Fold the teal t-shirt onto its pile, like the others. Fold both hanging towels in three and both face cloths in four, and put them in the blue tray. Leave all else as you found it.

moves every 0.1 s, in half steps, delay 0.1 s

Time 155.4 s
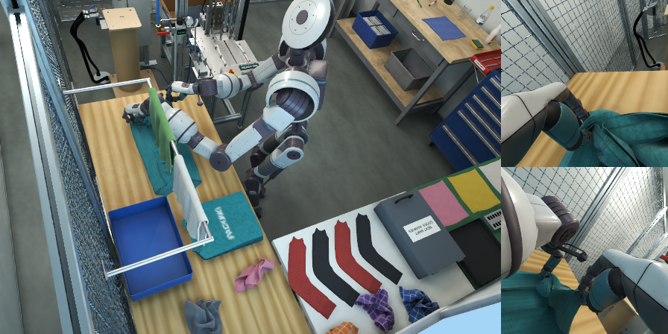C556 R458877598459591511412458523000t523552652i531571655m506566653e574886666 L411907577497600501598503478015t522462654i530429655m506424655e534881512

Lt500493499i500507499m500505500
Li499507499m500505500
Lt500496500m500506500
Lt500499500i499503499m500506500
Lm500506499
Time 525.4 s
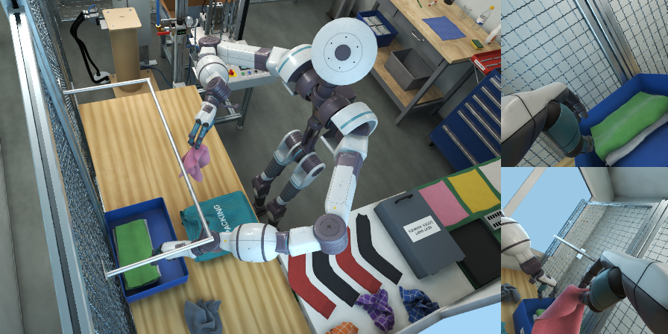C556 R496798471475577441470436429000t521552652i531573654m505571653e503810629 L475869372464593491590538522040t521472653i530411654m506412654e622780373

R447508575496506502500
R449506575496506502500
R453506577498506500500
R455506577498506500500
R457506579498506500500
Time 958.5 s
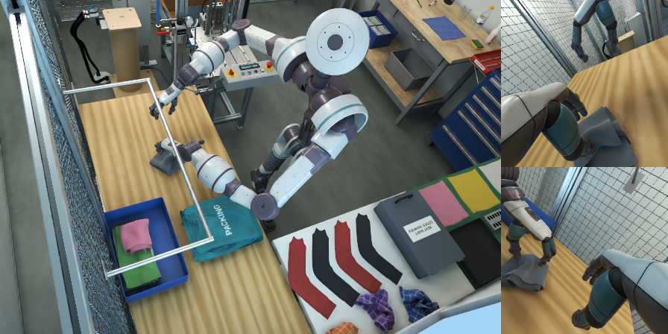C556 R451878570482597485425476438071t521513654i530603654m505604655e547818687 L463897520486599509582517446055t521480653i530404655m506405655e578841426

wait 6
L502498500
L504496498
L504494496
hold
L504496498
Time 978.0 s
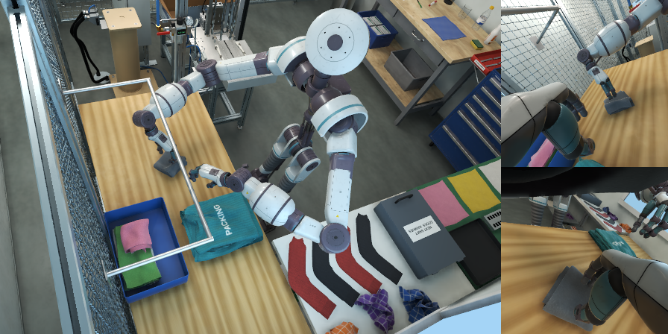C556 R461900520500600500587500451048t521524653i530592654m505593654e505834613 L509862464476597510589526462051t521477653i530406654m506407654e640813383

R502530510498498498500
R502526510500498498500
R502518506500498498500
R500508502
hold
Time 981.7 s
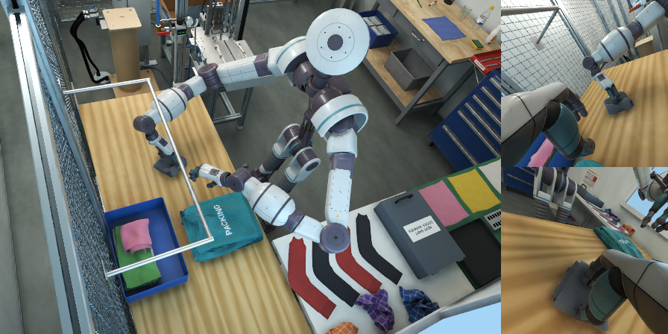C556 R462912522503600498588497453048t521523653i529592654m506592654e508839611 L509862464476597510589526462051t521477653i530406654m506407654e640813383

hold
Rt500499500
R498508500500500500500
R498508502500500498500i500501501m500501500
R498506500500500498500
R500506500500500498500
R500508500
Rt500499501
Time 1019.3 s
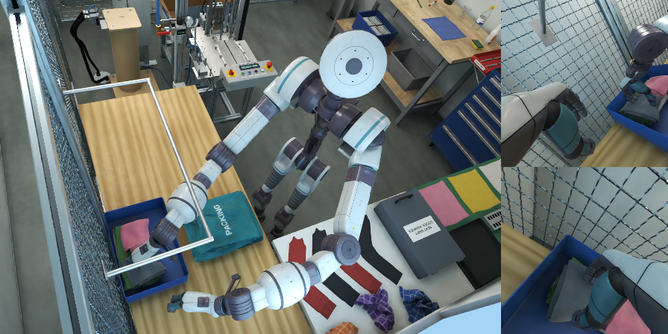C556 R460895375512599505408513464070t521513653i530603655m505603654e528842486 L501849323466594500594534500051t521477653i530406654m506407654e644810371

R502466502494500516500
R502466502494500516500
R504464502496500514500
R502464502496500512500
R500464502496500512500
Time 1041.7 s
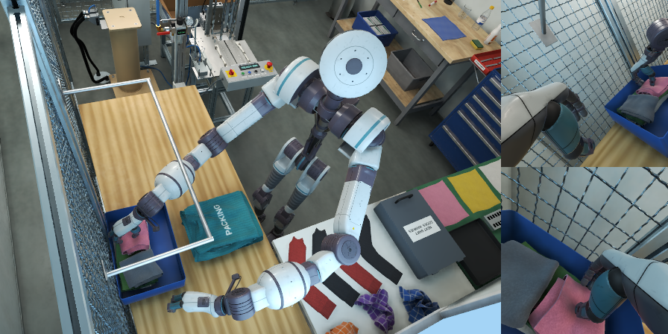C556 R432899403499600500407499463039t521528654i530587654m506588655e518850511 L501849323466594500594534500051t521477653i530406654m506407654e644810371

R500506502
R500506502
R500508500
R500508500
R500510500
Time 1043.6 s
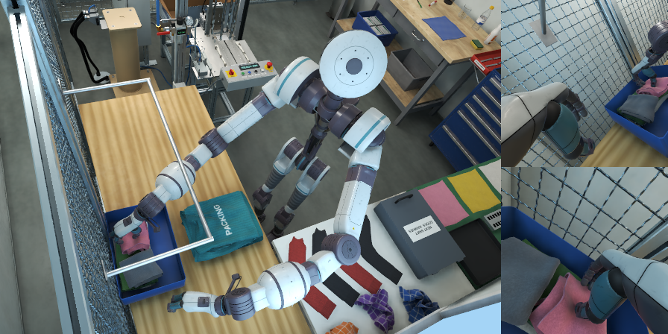C556 R433901403498600500407498463038t522529653i530587654m506586654e518851512 L501849323466594500594534500051t521477653i530406654m506407654e644810371

R502504500
R500506500
Rm500501500 L500502500
Rt500499501
Rm499500500
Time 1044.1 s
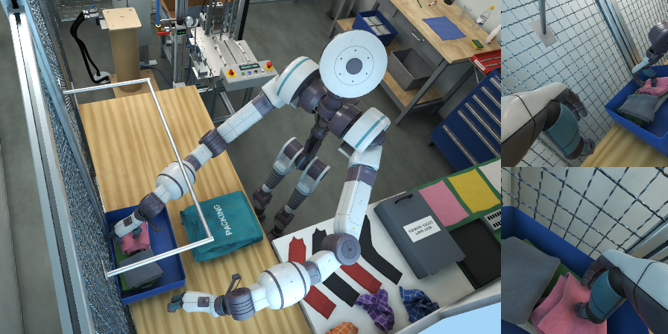C556 R433901403498600499407498463039t521529653i530587654m506589655e518852512 L501849323466594500594534500051t521477653i530406654m506407654e644810371

hold
Rm500499500
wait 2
Rt500502500i500499500m500498500
Rt500506500i500496500m500495500
Rm500495500
Rt500506500i500496500m500495500
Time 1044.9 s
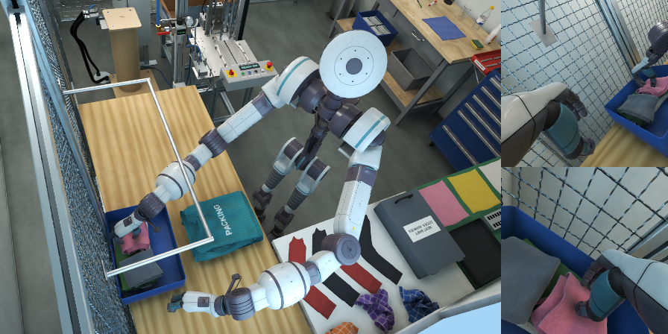C556 R433901403499600500407499463033t521532654i530585654m506585655e518851512 L501849323466594500594534500051t521477653i530406654m506407654e644810371

Rt500506499i500496500m500494500
Rt500506499i500496500m500494500
Rt501506500i500495500m500494500
Ri500495500m500494500
Rt501505500i500495500m500494500
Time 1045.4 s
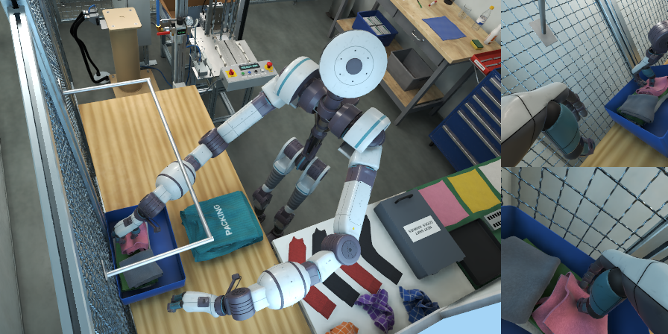C556 R433901403499600500407499463019t521538654i530579655m506577655e518852512 L501849323466594500594534500051t521477653i530406654m506407654e644810371

Rt501506499i500495500m500494499
Rt500507499i500495500m500494499
Ri500494500m500494500
Rt500506500i500494500m500494500
Rt500501499i500493499m500493499
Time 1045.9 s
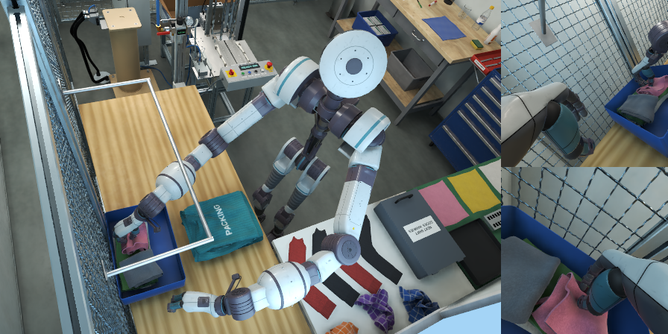C556 R433901403498600500407498463009t521542654i530573655m505570656e518852512 L501849323466594500594534500051t521477653i530406654m506407654e644810371

Ri500492499m500492498
Ri500492499m501497498
Ri500493499
Ri500493499m500498499
Rt501509498i500493497m500495499
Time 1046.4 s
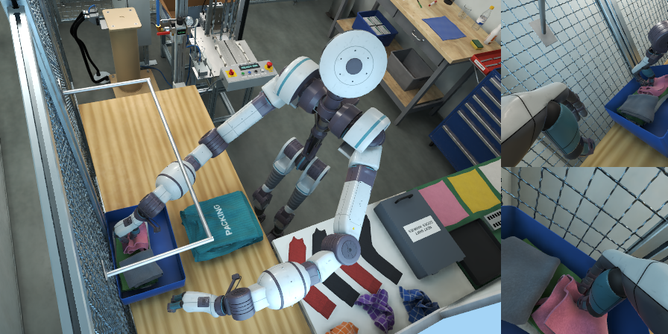C556 R433901403498600500407498463005t521541653i530566656m506567655e518852512 L501849323466594500594534500051t521477653i530406654m506407654e644810371

Rt502517495i499489495m500493497
Rt502524492i499486493m501491496
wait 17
Rt502518494i499489495m500496497
Rt501506498i500501499m500507500
Rt500492500i500515500m500513500
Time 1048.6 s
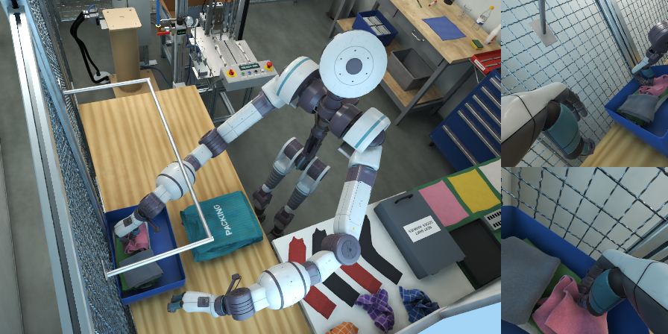C556 R433901403498600500407498463000t521544653i530565655m506563654e518852512 L501849323466594500594534500051t521477653i530406654m506407654e644810371

Rt500486501i500515500m500519501
Rt500484501i500518500m500517501
R500502500t500486501i500511500
Rt500490500i500504500m500504500
Rt501492500
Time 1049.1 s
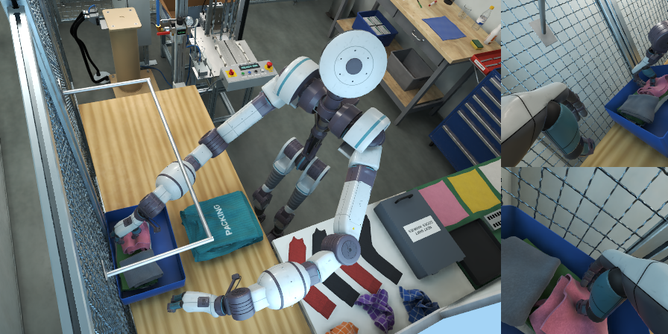C556 R433902403498600500407498463033t521532653i530586655m506585655e518852512 L501849323466594500594534500051t521477653i530406654m506407654e644810371

hold
Rt501496501
Rt500503500i500498499m500499499
Rt500511499i500495499m500497499
Rt501517497i500491498m500495499
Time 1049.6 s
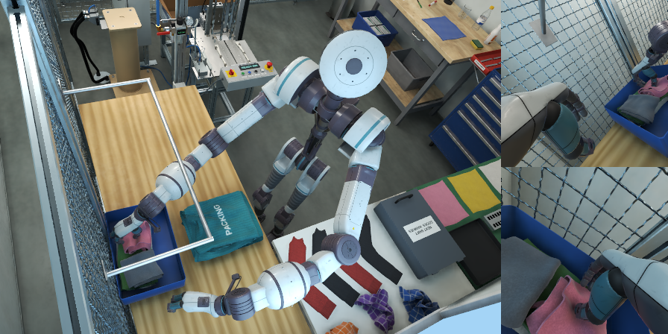C556 R433902403498600500407498463036t522528653i530584654m506585654e518852512 L501849323466594500594534500051t521477653i530406654m506407654e644810371

Rt501516497i500492498m500495499
Rt501509498i500495499
Rt500501500i500499500m500498500
Rt500496501i500501501
Rt500495502i500502502
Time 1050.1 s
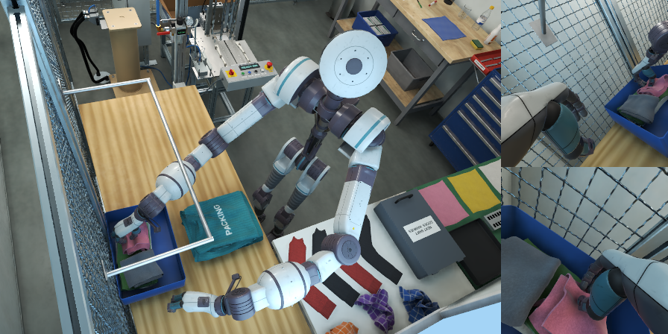C556 R433902403498600500407498463015t522542651i530576653m506579653e518852512 L501849323466594500594534500051t521477653i530406654m506407654e644810371

Rm500500501
Rt500496502i500501501
Rt499498501m500499501
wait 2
R502494500500500502500i500499500m500499500
R502488502498500504500
R504478502
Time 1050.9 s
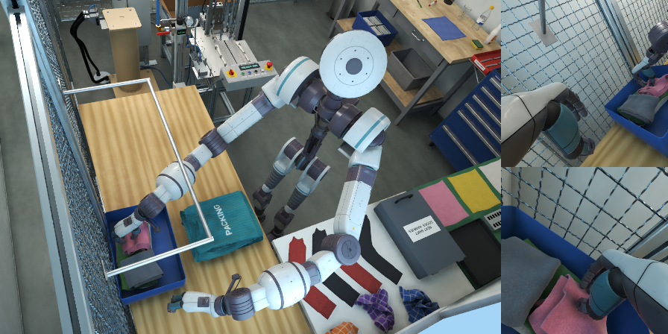C556 R433901403498600500407498463019t521538653i530578654m506578655e518852512 L501849323466594500594534500051t521477653i530406654m506407654e644810371

R504472502498500504500
R504466502498500506500t500498501i500503500m500503500
R504470502498498506500t500495500i500506500m500506500
R504470502498500506500t500494500i500507500m500507500
R504470502498500506500
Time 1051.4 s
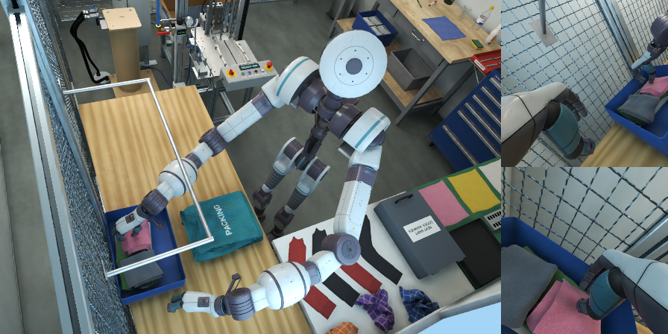C556 R434894403493600497407493463024t521536653i530580654m506580654e518853515 L501849323466594500594534500051t521477653i530406654m506407654e644810371

R506470502498500506500
R504470502498500506500i500501500
R504476502498500504500
R502482500498500504500
R502492500
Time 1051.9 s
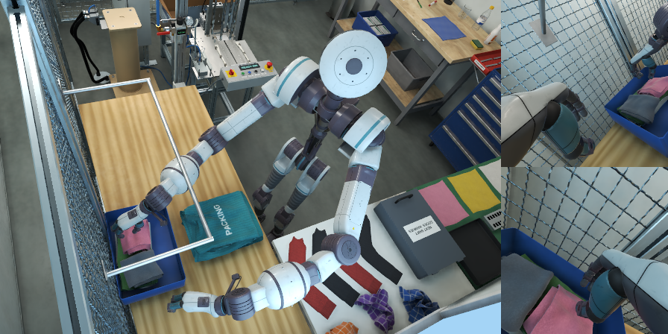C556 R435886404488599495408487463033t521531653i530585654m506585655e518854518 L501849323466594500594534500051t521477653i530406654m506407654e644810371

hold
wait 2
Rt500499500i500501500m500501500
R498502498
R498506496
R498510494
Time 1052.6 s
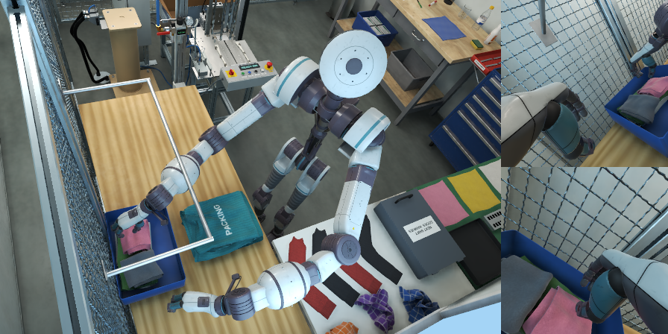C556 R435885404487599495408486463035t521531653i530586654m506586655e518854518 L501849323466594500594534500051t521477653i530406654m506407654e644810371

R498510494
R496510494500500498500
R496510496
R498510496
R498510496
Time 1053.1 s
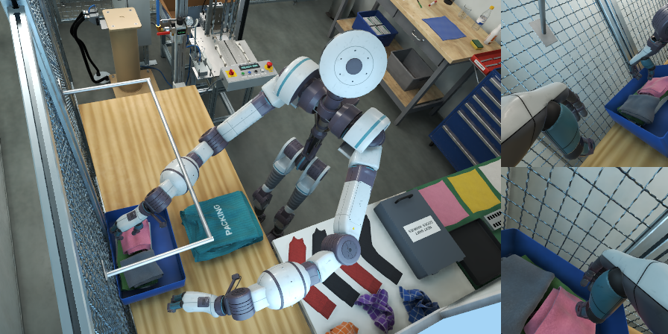C556 R434888402488599495408487463035t521530653i530586654m506586655e518854516 L501849323466594500594534500051t521477653i530406654m506407654e644810371

R496510494502500500500
R496510496
R498510496
R498512496
R498512496500500498500
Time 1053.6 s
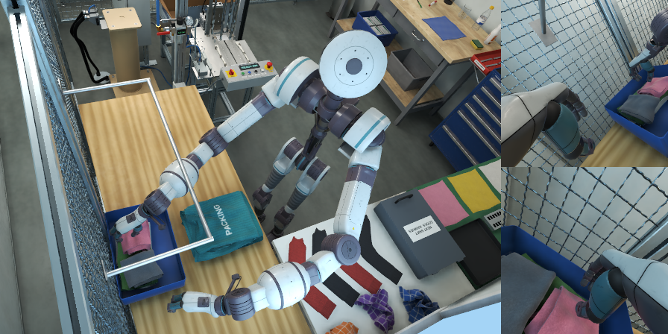C556 R433890401488599496408487463035t521530653i530586654m506586655e519853514 L501849323466594500594534500051t521477653i530406654m506407654e644810371

R498512496
R498510496
R500512498
R500512498
R500512498
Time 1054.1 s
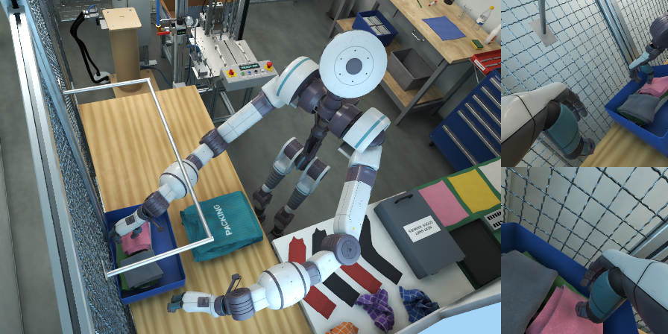C556 R433894400489599496408488463035t521530653i530586654m506586655e519853513 L501849323466594500594534500051t521477653i530406654m506407654e644810371

R500510500
R500510500
R500512500
R500512500
R500514502
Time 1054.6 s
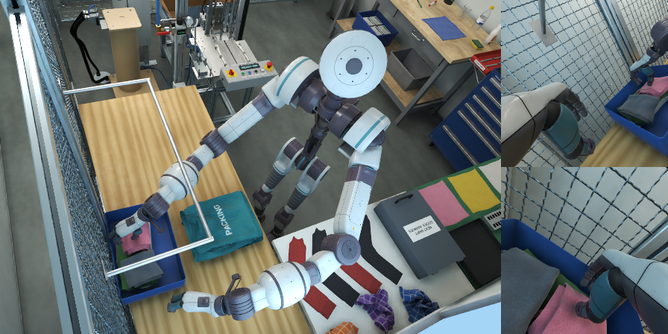C556 R433896400489599496408488463035t521530653i530586654m506586655e520854513 L501849323466594500594534500051t521477653i530406654m506407654e644810371

R500512502500500498500
R502510500502500496500
R504508500502500494500
R506508502502500494500t501499500
R504508504502500494500t501499501
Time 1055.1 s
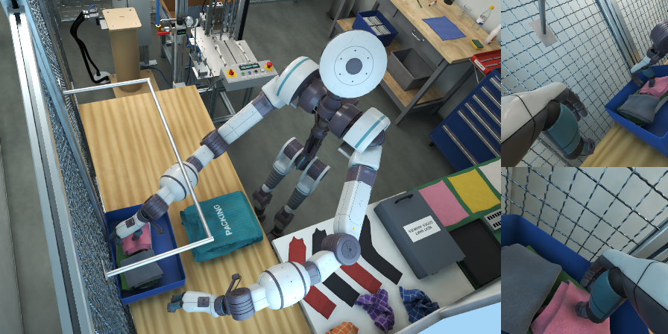C556 R434899400492600497407492463035t521531653i530586654m506586655e520853512 L501849323466594500594534500051t521477653i530406654m506407654e644810371

R504506502504500494500
R502506500504500492500t500498501
R502506500502500492500
R500506500502500494500
R500510500502500494500e492490496
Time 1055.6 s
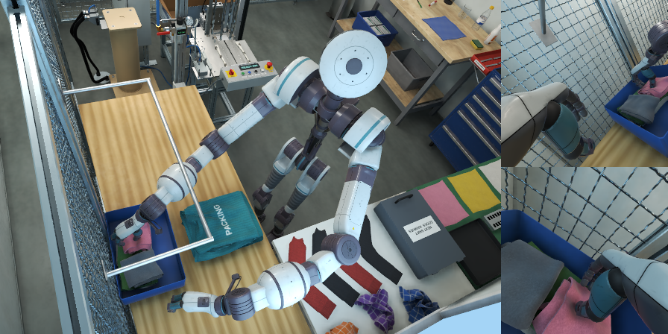C556 R435901401498600499407498463035t522531654i530586654m506586655e520852510 L501849323466594500594534500051t521477653i530406654m506407654e644810371

R500508500502500494500t500497500
R500508502502500496500t500497500
hold
R500504500
hold
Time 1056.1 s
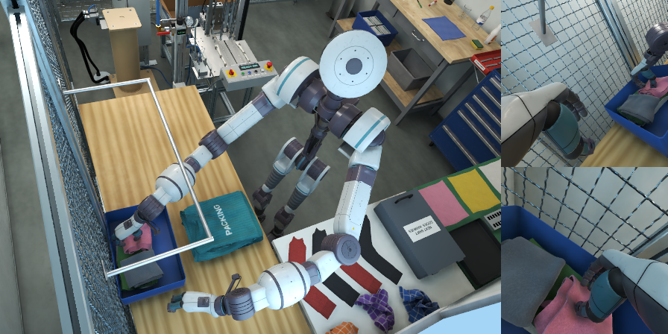C556 R435902401502600501407502463035t522531653i530586654m506586655e519850509 L501849323466594500594534500051t521477653i530406654m506407654e644810371

Rt500496500
hold
R500502500500500500500t499496500
hold
R500504500500500498500t499496501
hold
R500502500502500496500
R500504500
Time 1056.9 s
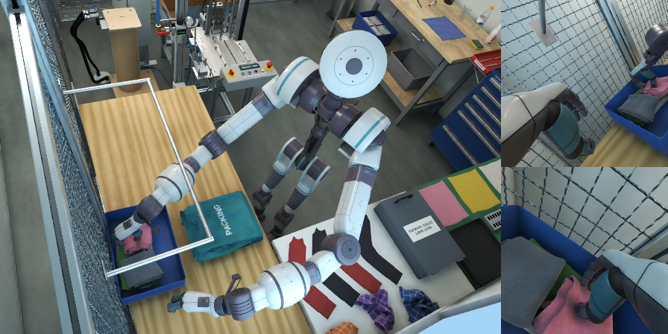C556 R435903401504600501407504463036t521529653i530586654m506586655e518850508 L501849323466594500594534500051t521477653i530406654m506407654e644810371

R500504500502500496500t500498501
R502506500
R500504498500500498500
R500506500500500498500
Rt500498500
